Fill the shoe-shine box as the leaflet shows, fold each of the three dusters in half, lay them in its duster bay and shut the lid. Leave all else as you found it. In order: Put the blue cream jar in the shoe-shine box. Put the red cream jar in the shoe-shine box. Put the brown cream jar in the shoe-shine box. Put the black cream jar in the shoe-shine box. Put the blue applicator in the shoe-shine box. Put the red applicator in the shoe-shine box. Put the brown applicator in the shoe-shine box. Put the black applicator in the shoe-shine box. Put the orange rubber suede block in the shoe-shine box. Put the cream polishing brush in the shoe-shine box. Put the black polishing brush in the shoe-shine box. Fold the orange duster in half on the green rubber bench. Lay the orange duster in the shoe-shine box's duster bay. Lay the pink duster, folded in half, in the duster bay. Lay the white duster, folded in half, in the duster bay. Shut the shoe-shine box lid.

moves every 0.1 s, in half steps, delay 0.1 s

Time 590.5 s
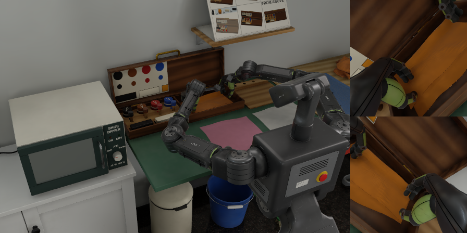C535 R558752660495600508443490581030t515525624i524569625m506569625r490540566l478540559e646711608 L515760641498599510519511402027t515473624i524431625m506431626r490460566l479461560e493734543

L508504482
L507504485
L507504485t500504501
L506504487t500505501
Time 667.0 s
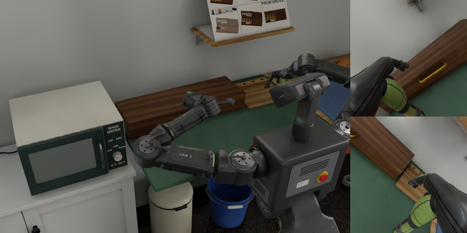C535 R608724615496600506449493586096t515488623i524606624m506606625r490540566l479539559e693705592 L512725582485590540531543415096t515512623i524394624m507394625r490460566l478461559e468710496

R506490498 L487474466483502494500
R505492496 L487474466483504494500
R503492497 L490478474485504495500
R503494497 L493486481490502495500
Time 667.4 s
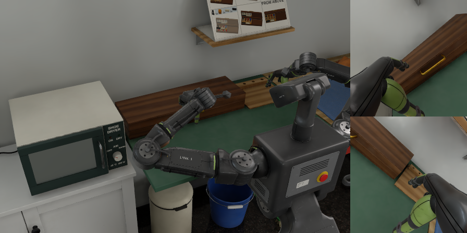C535 R609722615496600506449493586096t515488623i524606624m506606625r490540566l479539559e694705592 L509720575490595528531530410096t515512623i524394624m507394625r490460566l478461559e468708490

R502496499 L498492490
hold
hold
hold
hold
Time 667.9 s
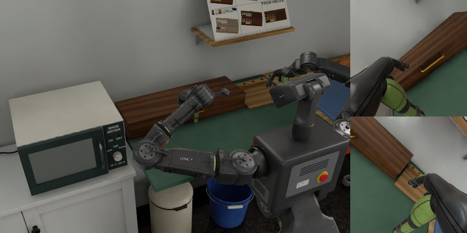C535 R609721615496600506449493586096t515488623i524606624m506606625r490540566l479539559e694704592 L509719573492596525531527409096t515512623i524394624m507394625r490460566l478461559e468707489

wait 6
R502500499 L500500500
hold
L500498500
hold
hold
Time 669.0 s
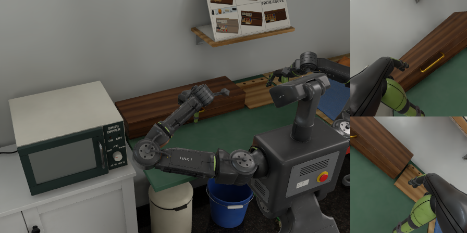C535 R609722615496600506449493586096t515488623i524606624m506606625r490540566l479539559e694705592 L509719573492596525531527409096t515512623i524394624m507394625r490460566l478461559e468707489

hold
hold
hold
hold
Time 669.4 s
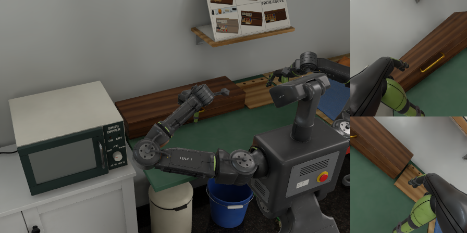C535 R609722615497600506449493586096t515488623i524606624m506606625r490540566l479539559e694705592 L509719573492596525531527409096t515512623i524394624m507394625r490460566l478461559e468707489

hold
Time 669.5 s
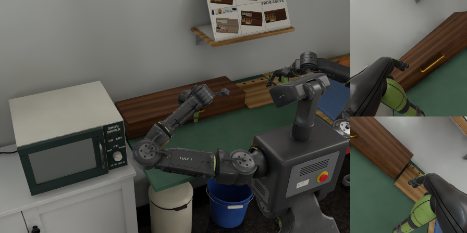C535 R609722615497600506449493586096t515488623i524606624m506606625r490540566l479539559e694705592 L509719573492596525531527409096t515512623i524394624m507394625r490460566l478461559e468707489

hold
hold
hold
hold
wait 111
done
